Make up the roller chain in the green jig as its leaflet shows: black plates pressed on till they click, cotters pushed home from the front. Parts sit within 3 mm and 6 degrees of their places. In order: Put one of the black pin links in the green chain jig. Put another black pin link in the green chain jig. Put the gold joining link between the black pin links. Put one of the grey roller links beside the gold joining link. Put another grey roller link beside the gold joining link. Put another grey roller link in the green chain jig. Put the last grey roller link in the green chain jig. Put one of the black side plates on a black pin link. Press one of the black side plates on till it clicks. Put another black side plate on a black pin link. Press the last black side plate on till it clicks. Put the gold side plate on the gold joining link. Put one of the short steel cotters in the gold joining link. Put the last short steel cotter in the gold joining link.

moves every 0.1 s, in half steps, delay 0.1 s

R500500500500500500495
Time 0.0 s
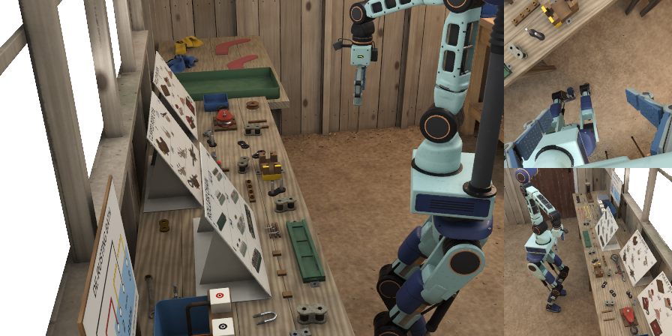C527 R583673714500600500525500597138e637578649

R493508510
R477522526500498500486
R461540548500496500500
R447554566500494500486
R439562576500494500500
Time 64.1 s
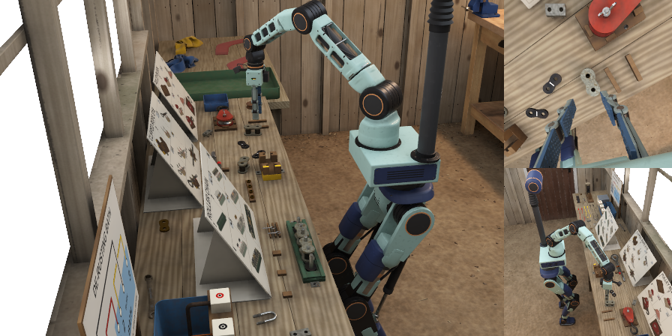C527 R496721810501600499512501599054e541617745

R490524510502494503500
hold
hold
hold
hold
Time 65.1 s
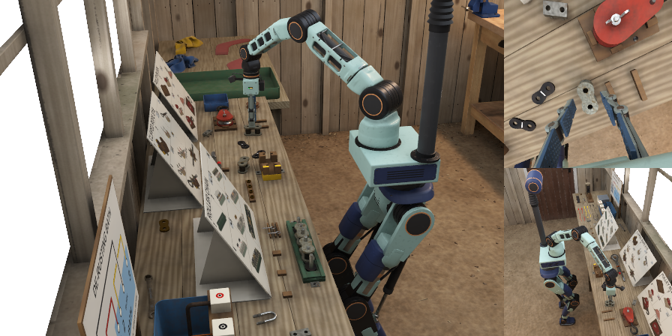C527 R494732811500600500509500600054e539622747

R500518500
R500508500
hold
hold
R500500500500500500466
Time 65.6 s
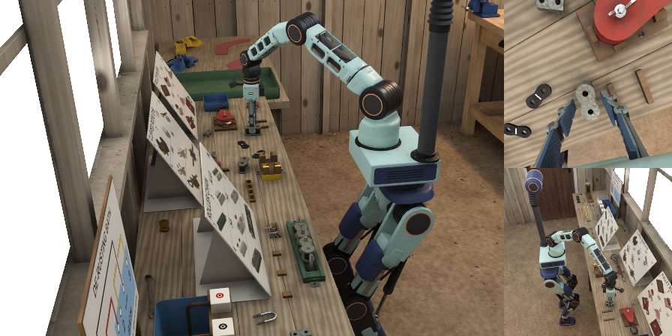C527 R494736811500600500509500600054e539623748

hold
hold
hold
hold
hold
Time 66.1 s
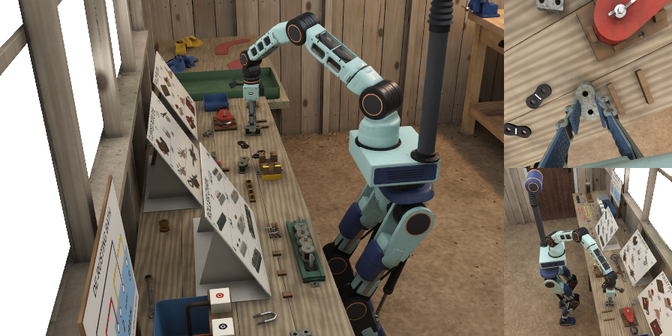C527 R494736811500600500509500600029e539623748

hold
hold
R500472500
R500440497
R500408490502502499500
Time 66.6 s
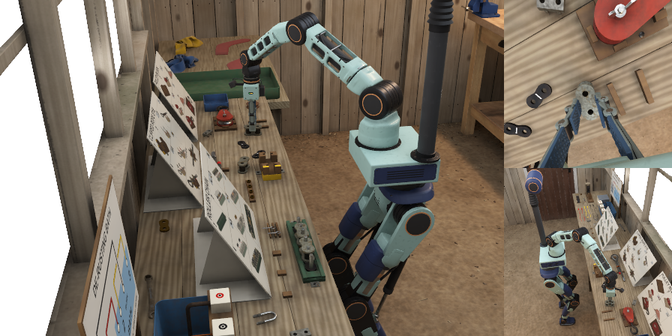C527 R494732811500600500509500600029e540620746

R506400474500506500500
R511420437500514500500
R520456402500522500500
R520484382499524498500
R521494376499526498500
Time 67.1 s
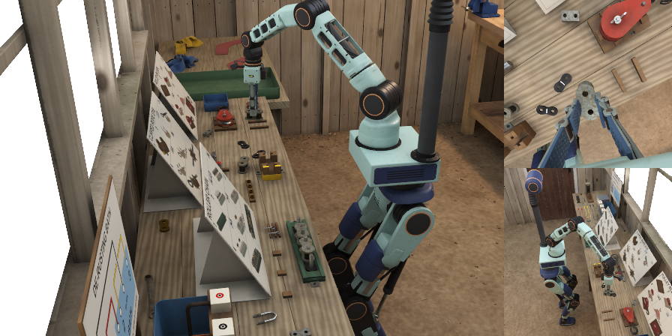C527 R497714795499600501522499598029e547601730

R523498375499528498500
R523498375499528498500
R522500378496526498500
R522500378496526498500
R521498376499528498500
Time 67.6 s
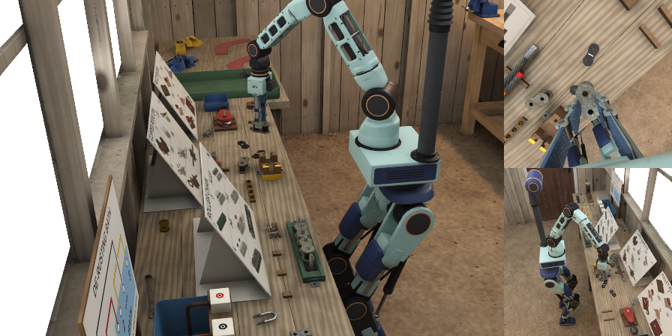C527 R503714761500600501545500589029e555589711

R521498376499528498500
R521498376499526498500
R522500378497528500500
R524498376497528500500
R522498378497528500500
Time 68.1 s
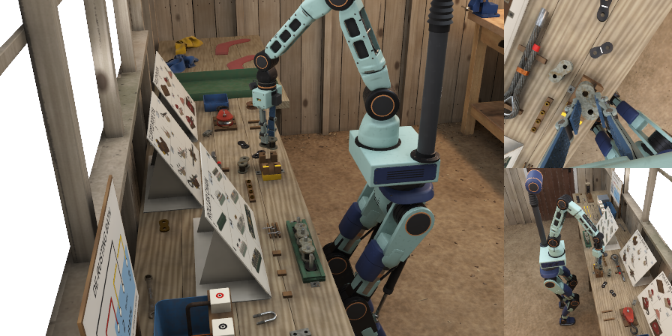C527 R508714728500600501567500574029e567583698

R522498378499528498500
R522498378499528498500
R524498376497528500500
R524500379497526500500
R521498376498528501500
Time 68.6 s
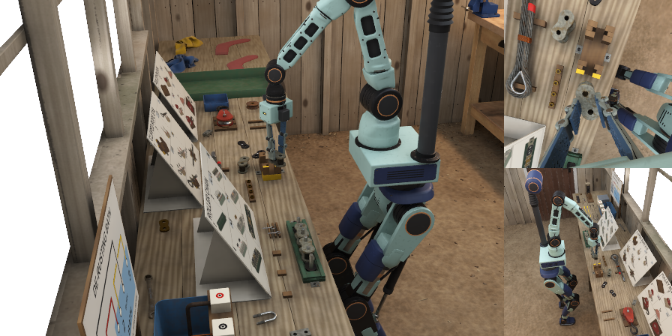C527 R514714694500600501583500555029e576580691

R521498376500528500500
R522498378499528498500
R521498376497528500500
R521498376497528500500
R522500378497528500500
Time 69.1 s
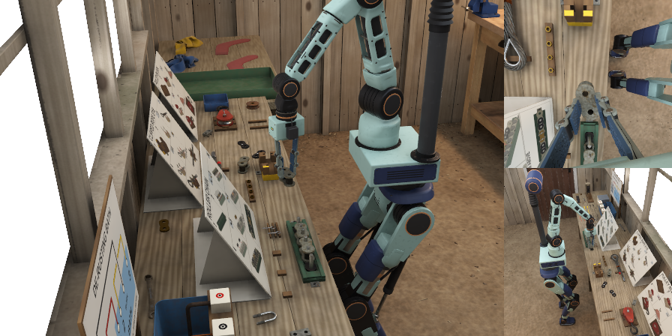C527 R520714661500600501595500532029e577581683

R519500380497528500500e492510451
R518504388497524500500
R513514416498518501500
R508520447498514501500
R504514475
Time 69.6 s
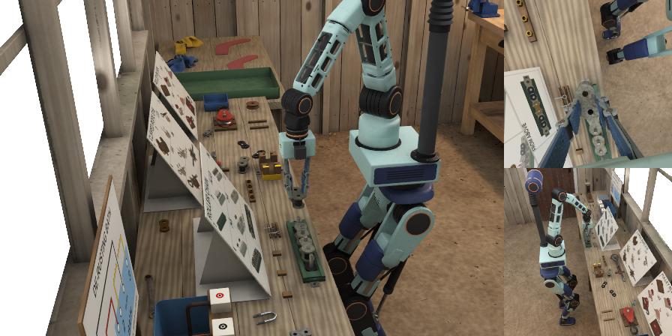C527 R525716633500600501599500512029e574584670

hold
hold
hold
hold
hold
R494508499
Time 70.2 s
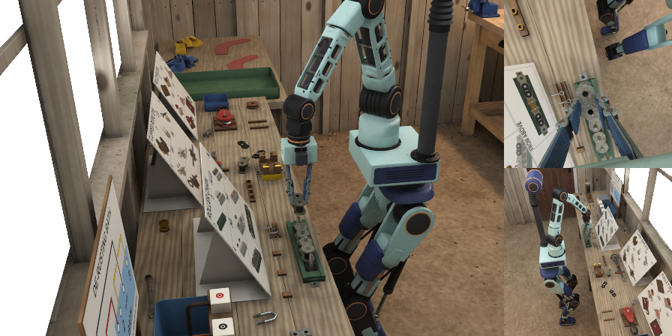C527 R525717631500600500600500510029e574584670

R492518499
R493520497
R497514500500498500500
R500510500
R500508500
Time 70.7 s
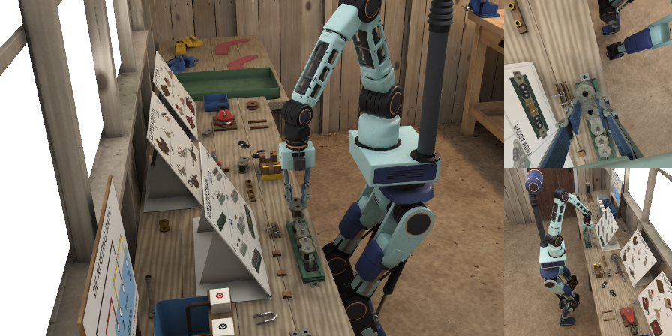C527 R524722631500600500599500510029e570586667

R500504500
hold
hold
R500518500
R500536500
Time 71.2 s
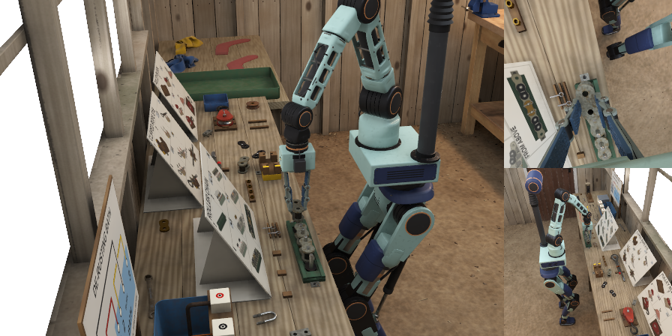C527 R524723631500600500599500510029e569587666

R500538500
R500530500
R501520502
R500512500
R500506500
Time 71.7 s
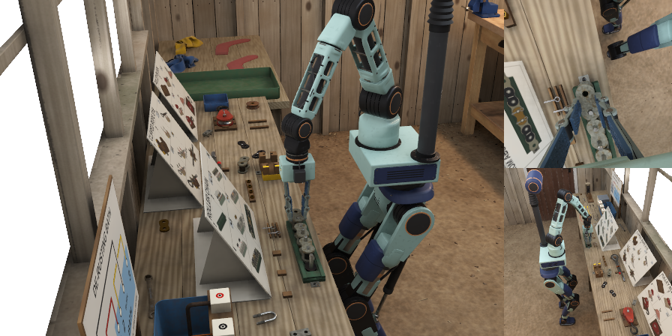C527 R524732631500600500599500510029e565590662

hold
R500502500
R500502500499500498500
hold
R500504500499500498513
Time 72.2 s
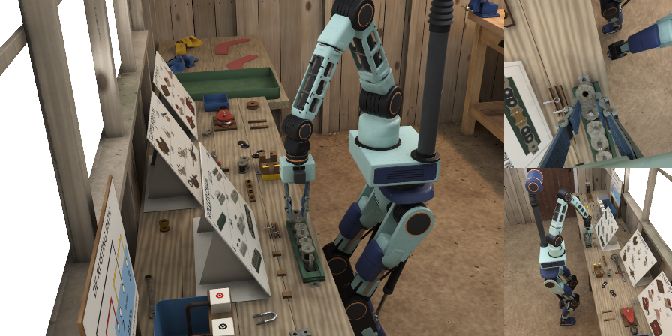C527 R524732631500600500599500510029e565590661

hold
hold
hold
hold
hold
R500472500
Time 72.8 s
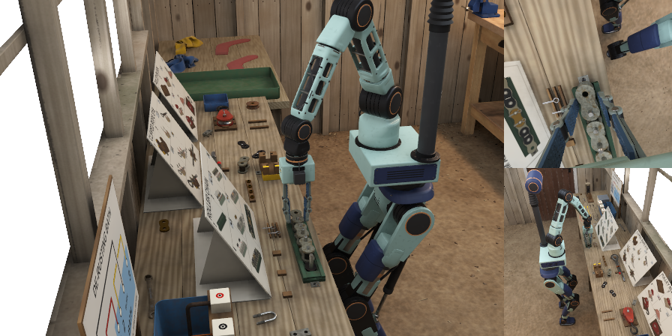C527 R524732631500600500599500510042e565590661

R498446504500496500500
R490436527500478500500
R478444558500458500503
R466464586500436500500
R461488600501422502504
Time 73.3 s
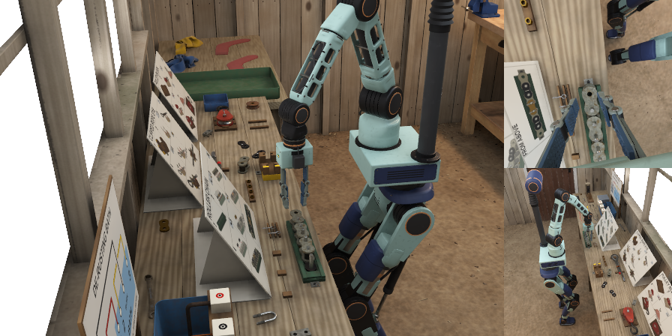C527 R520719639500600499595500532044e570584674

R459500607501418502500
R455500609500414500500
R457500610502414499500
R457500608503414500503
R457500608501414502500
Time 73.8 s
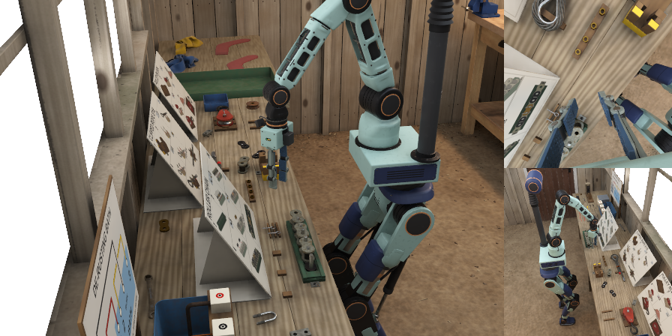C527 R509719668501600499545500589048e566583686

R457500608501416502500
R455502609501414502500
R457500608501414502503
R457500610501412502500
R457500610501414502500
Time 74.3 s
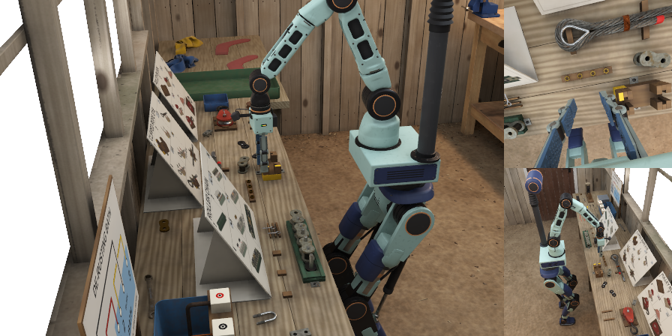C527 R498719698500600499467501595052e559586699

R457500608503414500500
R457500608502414503504
R459506604501418502500
R462514597501426502500
R472528567501446502500
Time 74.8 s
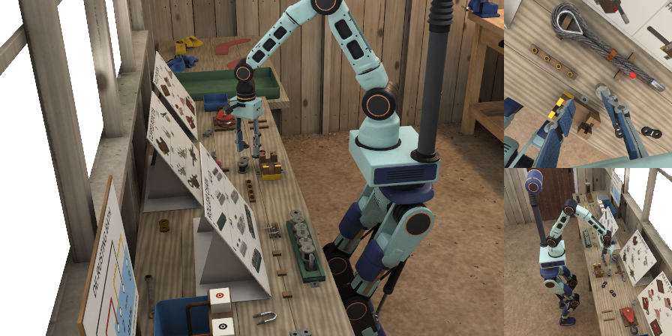C527 R487720727501600499410501544056e551593715

R485536538501468502500
R493524515
R498508504
R502500499501500502500
hold
